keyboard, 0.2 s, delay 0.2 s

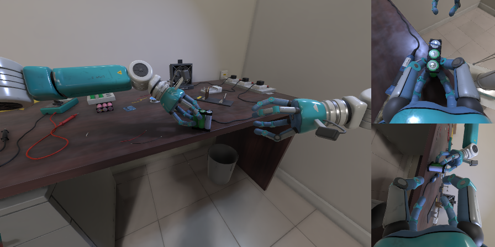R 199 164 311, -87 31 38, 8 -66 74, 51, tips 0 -32 123, 33 0 123, 0 32 124, -32 0 123. L 35 190 373, 80 58 -15, 27 -58 -77, 24, tips 0 19 123, 14 0 126, 0 -18 122, -20 0 122. Camera 991, 0 49 87, 100 0 0

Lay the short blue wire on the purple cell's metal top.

L> a2 r4 w1 x15
